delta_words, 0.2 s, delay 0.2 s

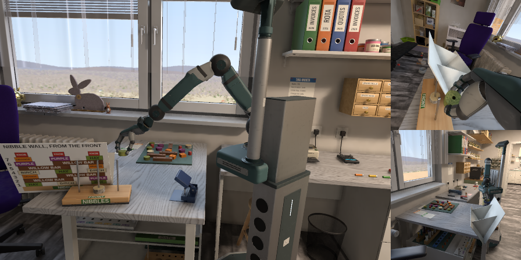R -319 372 1093, -21 90 -39, -89 0 46, 33, tips 15 22 124, 24 69 125, 6 70 125. Base. Camera 1341, 1 23 97, 100 -4 0

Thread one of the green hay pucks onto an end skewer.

R right 24 up 19 near 31 tipaway 1 ccw 4 tipright 1 close 15t501517496i499493499m500491497 B500500500
